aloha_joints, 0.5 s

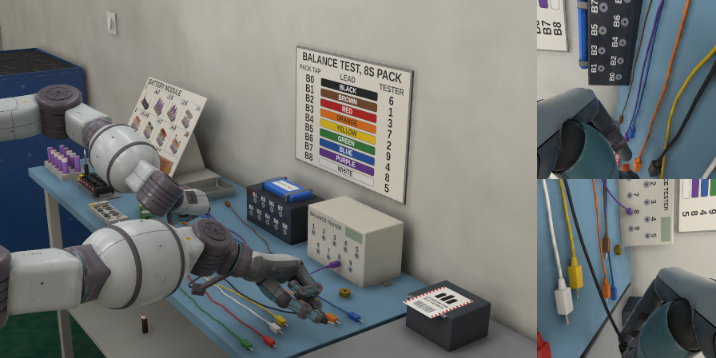R joints -30 91 57 104 26 -42 13, 748 -720 61, 31 -73 -61, 94 33 8, 0, tips 12 46 152, 25 69 156, 9 56 78. L joints 131 -3 -106 83 46 -115 63, 777 -113 48, 6 79 -62, -100 1 -8, 5, tips 21 -40 153, 24 -76 155, 8 -55 93. Torso joints 276. Base. Camera -27 -1702 763, 53 78 -32, 83 -56 0
[2.280, -0.061, -1.854, 1.448, 0.807, -2.006, 1.106, 0.05, 0.021, -0.040, 0.153, 0.024, -0.076, 0.155, 0.008, -0.055, 0.093, -0.527, 1.593, 0.987, 1.814, 0.461, -0.724, 0.234, 0.00, 0.012, 0.046, 0.152, 0.025, 0.069, 0.156, 0.009, 0.056, 0.078, 0.276, 0.000, 0.000, 0.000]

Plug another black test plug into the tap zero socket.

[2.278, -0.060, -1.853, 1.448, 0.804, -2.006, 1.106, 0.04, 0.022, -0.039, 0.153, 0.023, -0.076, 0.155, 0.008, -0.055, 0.093, -0.527, 1.592, 0.987, 1.812, 0.460, -0.722, 0.234, 0.00, 0.019, 0.056, 0.150, 0.027, 0.057, 0.152, 0.009, 0.056, 0.078, 0.276, 0.000, 0.000, 0.000]
